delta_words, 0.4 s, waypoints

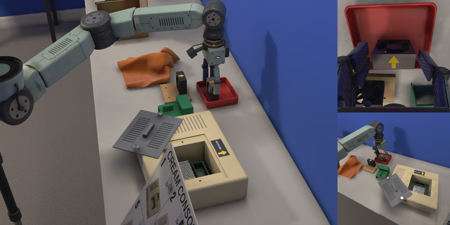R 111 867 1314, 0 100 0, 21 0 -98, 75. Camera 1706, -2 60 80, 100 4 0

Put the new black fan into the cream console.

R left 39 up 50 away 12 cw 1
